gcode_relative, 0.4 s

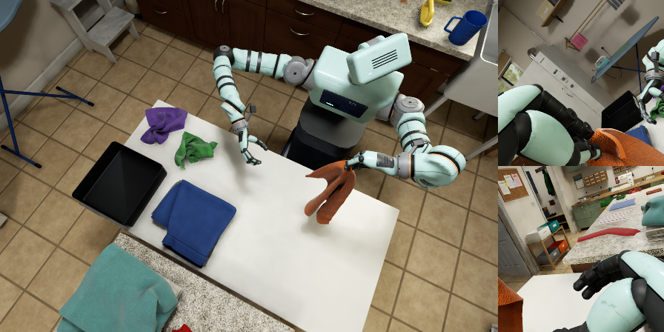R 525 -191 1081, 0 90 -43, 100 0 0, 46, tips 13 10 104, 18 68 106, 3 69 105. L 543 72 1313, 11 -41 -91, -24 87 -42, 0, tips 13 -30 104, 18 -42 105, 3 -43 104. Base. Camera 923 -51 2014, -34 -16 -93, -45 89 1

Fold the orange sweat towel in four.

T1 G91 G1 X0.0 Y0.0 Z0.0 A0.0 B0.0 C0.0 S45.3
T2 G91 G1 X0.0 Y0.0 Z0.0 A0.0 B0.0 C0.0 S0.3
